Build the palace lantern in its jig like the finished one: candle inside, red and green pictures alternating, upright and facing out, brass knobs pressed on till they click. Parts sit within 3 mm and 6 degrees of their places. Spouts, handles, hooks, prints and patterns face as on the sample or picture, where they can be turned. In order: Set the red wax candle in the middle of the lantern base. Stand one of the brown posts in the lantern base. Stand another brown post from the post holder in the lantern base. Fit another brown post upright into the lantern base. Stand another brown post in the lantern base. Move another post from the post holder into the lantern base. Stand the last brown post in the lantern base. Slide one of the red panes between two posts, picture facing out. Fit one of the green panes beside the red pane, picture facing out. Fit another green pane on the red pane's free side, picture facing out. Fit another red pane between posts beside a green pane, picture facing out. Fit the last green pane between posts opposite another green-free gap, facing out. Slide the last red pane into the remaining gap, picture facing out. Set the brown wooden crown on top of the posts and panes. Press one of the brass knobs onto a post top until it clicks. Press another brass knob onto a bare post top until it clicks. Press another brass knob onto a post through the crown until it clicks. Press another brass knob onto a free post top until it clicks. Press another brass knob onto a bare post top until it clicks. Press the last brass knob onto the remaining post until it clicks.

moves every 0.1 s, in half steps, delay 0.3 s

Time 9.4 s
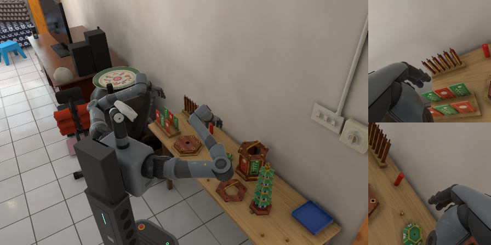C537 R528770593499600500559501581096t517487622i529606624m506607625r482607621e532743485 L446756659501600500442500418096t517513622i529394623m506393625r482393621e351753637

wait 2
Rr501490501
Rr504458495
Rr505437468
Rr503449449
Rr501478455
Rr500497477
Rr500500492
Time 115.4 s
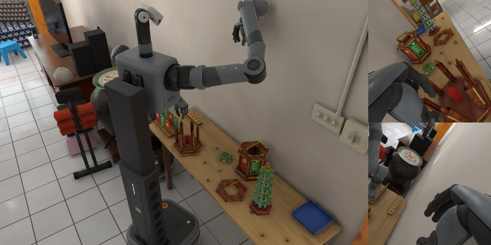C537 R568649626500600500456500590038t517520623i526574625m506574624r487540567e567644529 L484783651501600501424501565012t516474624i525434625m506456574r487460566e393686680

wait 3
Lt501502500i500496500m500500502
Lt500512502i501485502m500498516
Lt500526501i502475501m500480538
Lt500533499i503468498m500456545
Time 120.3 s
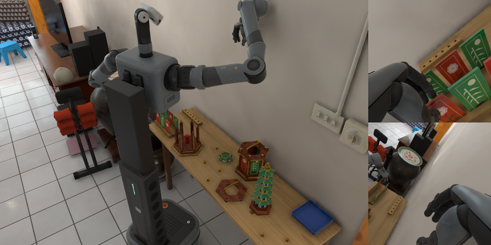C537 R568649626500600500456500590038t517520623i526574625m506574624r487540567e567644529 L440805700503600503415504447020t517471624i525435625m506435624r487460567e361705643

Lt500495500i499506500m500505500
Lt500495500i499506500m500505500
Lt500495500i499506500m500505500
Lt500499500i500502500m500505500
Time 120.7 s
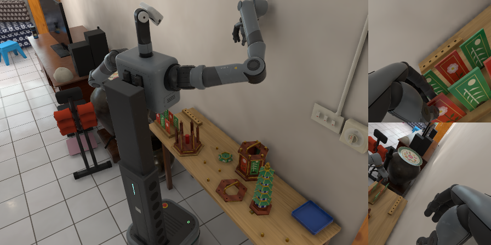C537 R568649626500600500456500590038t517520623i526574625m506574624r487540567e567644529 L440805700503600503415504447009t517466624i525440625m506440624r487460567e361705643

Lt500497499i500503499m500501500
Lt501491497i500505498m500502498r500500498
Lt502484495i499508497m500504497r500500497
Lt502482493i499509496m500507496r500500497
Lt502484494r500500497
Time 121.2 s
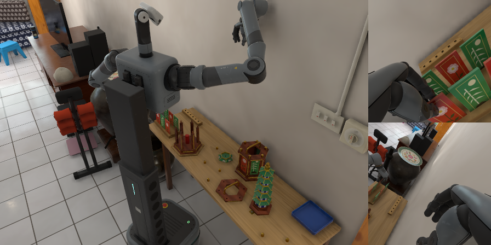C537 R568649626500600500456500590038t517520623i526574625m506574624r487540567e567644529 L440805700503600503415504447001t517463624i524446625m506445625r487460567e361705643

L500500500t502484494i499510496r500500497
Lr500500497
Lr500500497
hold
Lr500499497
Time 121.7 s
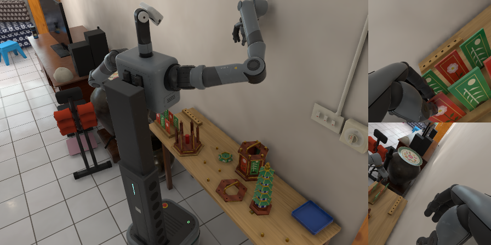C537 R568649626500600500456500590038t517520623i526574625m506574624r487540567e567644529 L440805700503600503415504447000t516461623i524446625m506445624r487460563e361705643

L500486500
L500468500
L500444500r500499499
L498422499
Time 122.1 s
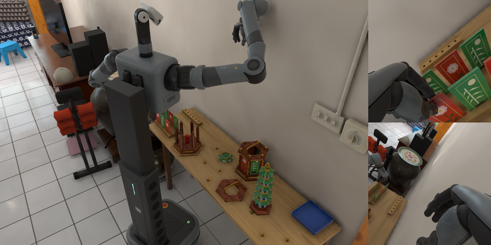C537 R568649626500600500456500590038t517520623i526574625m506574624r487540567e567644529 L440805700503600503415504447000t516461623i524446625m506445624r487459559e361705643

L500408500
L500406500
L507406499
L514404498
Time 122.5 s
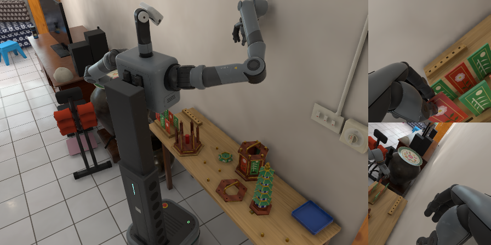C537 R568649626500600500456500590038t517520623i526574625m506574624r487540567e567644529 L440794700503600503415504447000t516461623i524446625m506445624r487458557e356698644

L532408497
L551414494
L577434491501502498500
L600458488
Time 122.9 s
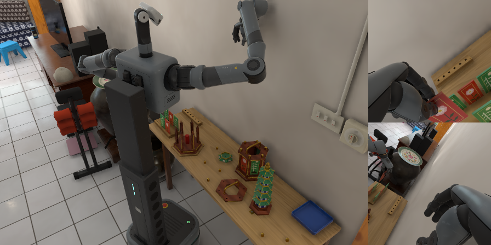C537 R568649626500600500456500590038t517520623i526574625m506574624r487540567e567644529 L442771700503600503415505447000t516461623i524446625m506445624r487458557e350683647

L611480482
L615492473501502498500
L607500456
L600500438501502498500
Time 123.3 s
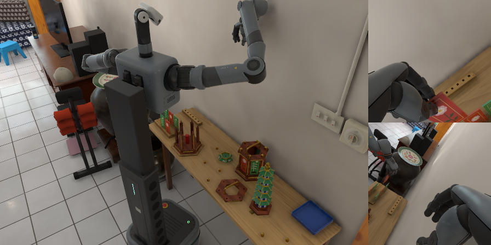C537 R568649626500600500456500590038t517520623i526574625m506574624r487540567e567644529 L459758698504600503415505448000t516461623i524446625m506445624r487458557e354683653

L583498417501502498500e558566493
L568498403503502499500
L544500393503502499500
L526500384502502496500
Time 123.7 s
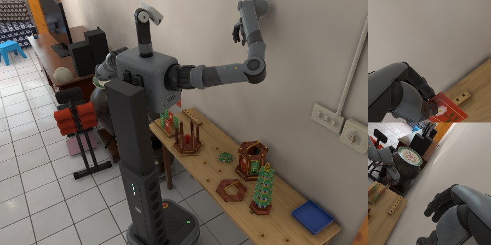C537 R568649626500600500456500590038t517520623i526574625m506574624r487540567e567644529 L480758689505600503414506449000t516461623i524446625m506445624r487458557e369701656

L502500383
L483498383
L468500385500502500500e472510446
L462500391e465500447
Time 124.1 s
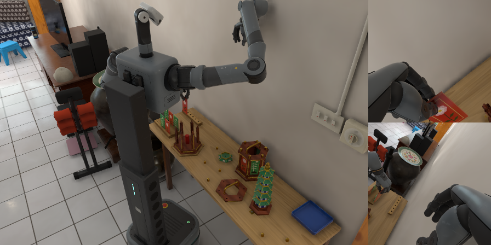C537 R568649626500600500456500590038t517520623i526574625m506574624r487540567e567644529 L491758666506600505414507450000t516461623i524446625m506445624r487458557e376713649

L460504403501502498500e465496447
L464508414
L474512436
L485514460
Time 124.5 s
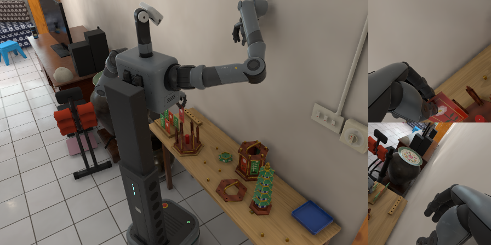C537 R568649626500600500456500590038t517520623i526574625m506574624r487540567e567644529 L484758639507600506413509451000t516461623i524446625m506445624r487458557e371716636

L493512481
hold
L499502502
hold
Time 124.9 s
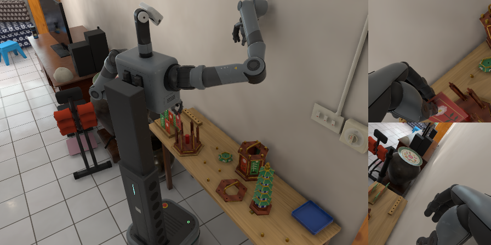C537 R568649626500600500456500590038t517520623i526574625m506574624r487540567e567644529 L479761627507600506413509452000t516461623i524446625m506445624r487458557e366716627

L500500500500502500500
hold
hold
hold
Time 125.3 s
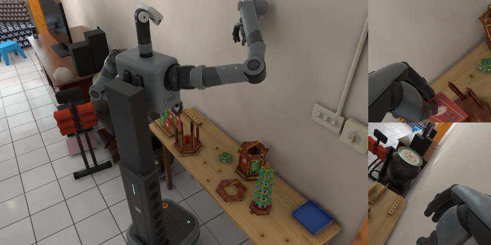C537 R568649626500600500456500590038t517520623i526574625m506574624r487540567e567644529 L479761627507600506413509452000t516461623i524446625m506445624r487458557e365715627

hold
L499506502500496500500
L497514501498494499500
L497522501499492497500
L497528501499492497500
L499528502500494500500
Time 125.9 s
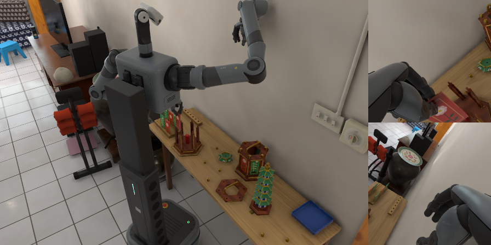C537 R568649626500600500456500590038t517520623i526574625m506574624r487540567e567644529 L479762627507600506413509451000t516461623i524446625m506445624r487458557e365716627

L500524500500498500500
L500518500
L500512500
hold
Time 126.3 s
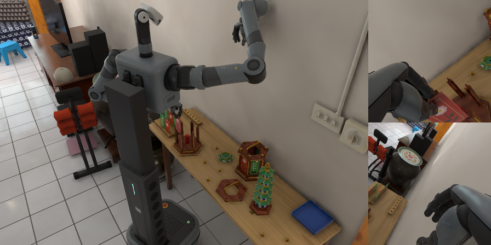C537 R568649626500600500456500590038t517520623i526574625m506574624r487540567e567644529 L479767627508600505416510447000t516461623i524446625m506445624r487458557e365716624

hold
Lt503484494r500499499
hold
L500502500
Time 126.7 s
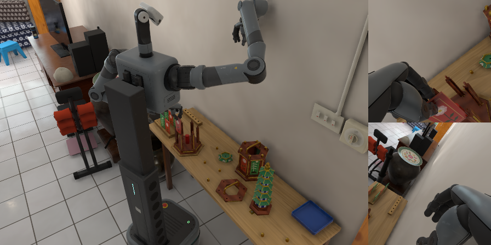C537 R568649626500600500456500590038t517520623i526574625m506574624r487540567e567644529 L479770627508600506416510447000t516461623i524446625m506445624r487458557e365716623

L500514500
L500528500
L498544499e505504502
L498558499e509506500
L500566500e511508494
L500568500e513510491
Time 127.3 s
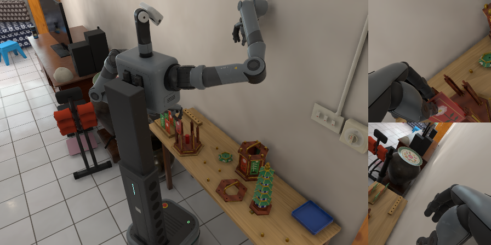C537 R568649626500600500456500590038t517520623i526574625m506574624r487540567e567644529 L479773627508600506416510447000t517461623i524446625m506445624r486457556e366717623

L500564500e514512493
L501558498e514512493
L500546500
L500536500
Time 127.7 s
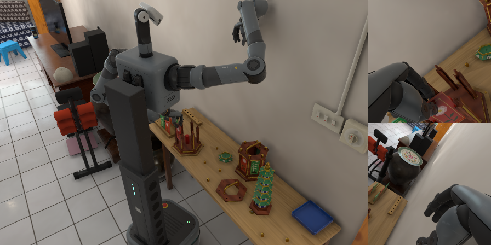C537 R568649626500600500456500590038t517520623i526574625m506574624r487540567e567644529 L479787627508600506416509447000t517461623i524446625m506445624r486457556e368718622

L500524500
L498516499
hold
hold
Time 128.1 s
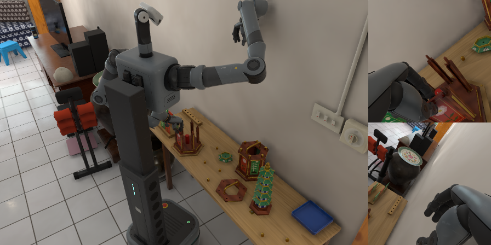C537 R568649626500600500456500590038t517520623i526574625m506574624r487540567e567644529 L479797627508600506416510447000t517461623i524446625m506445624r486457556e371721621

L500502500t502488496i499508497m500505498
Lt501496499i500503499m500502499
Lt500501500i500499500m500499500
L498498499t500501500
L498482499t500502500i500498500m500498500
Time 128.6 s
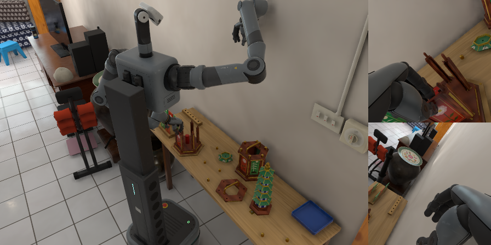C537 R568649626500600500456500590038t517520623i526574625m506574624r487540567e567644529 L479799627508600506416510447000t517461623i524446625m506445624r486457556e371721620

L500462500t500502500i500498500m500497500
L501434503t500505500i501493500m500494500r500501502
L502414505t500508500i501491500m500492500r500501505e483484519
L511408520r500501505e491488529
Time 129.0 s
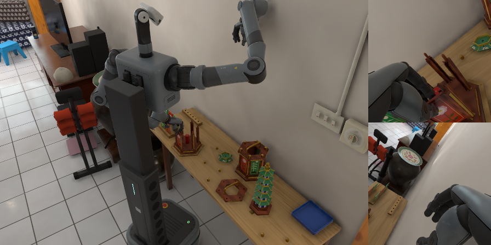C537 R568649626500600500456500590038t517520623i526574625m506574624r487540567e567644529 L479799627508600506416510447003t516463624i524444625m506444624r486457556e371721620

L519414541i500497500r500501505e503494537
L531432567r500501505e520502548
L542454587499500502500r500501504e535506559
L550476599r500501503e545504566
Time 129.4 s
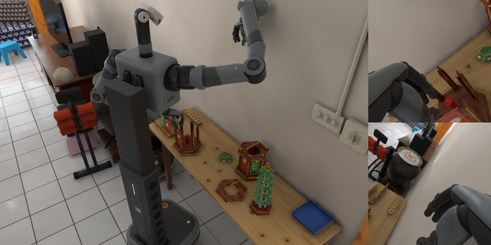C537 R568649626500600500456500590038t517520623i526574625m506574624r487540567e567644529 L480781629508600506416510447018t516470624i525435625m506436624r487458561e368718624

L550490608499500502500
L542498611
L534498614
L519498618499500502500
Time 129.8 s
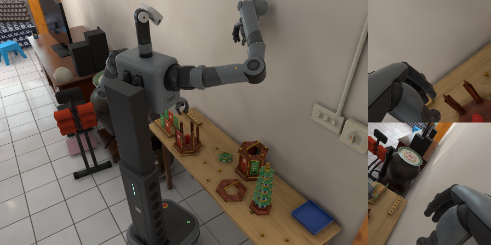C537 R568649626500600500456500590038t517520623i526574625m506574624r487540567e567644529 L488770646507600505416509447020t516472624i525435625m506435624r487460566e374718636

L503500620
L484500618e497458556
L464500613500500500500e484452550
L441498603
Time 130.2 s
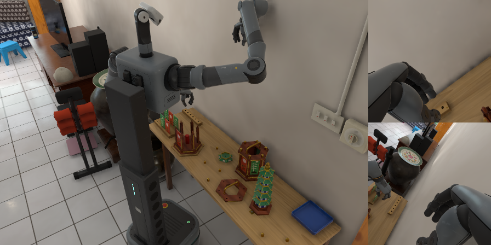C537 R568649626500600500456500590038t517520623i526574625m506574624r487540567e567644529 L496770671506600504416507447020t516472624i525435625m506435624r487460566e382716650

L421498587499502502500
L402500566
L392502546
L397520528499500502500
